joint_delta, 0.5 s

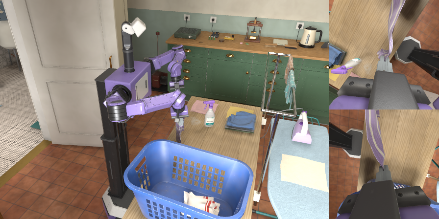R joints 130 59 58 121 -40 -79 -35, 433 -160 1122, 4 31 -95, 94 32 14, 2. L joints 108 60 88 144 -58 -92 40, 342 109 1122, 21 -22 -95, -94 -32 -14, 2. Torso joints 841. Base. Camera 761 -1435 2032, -27 80 -53, 95 31 -1

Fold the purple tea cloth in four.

R527423475491473463575498 L534418459440582416549498 B500500500
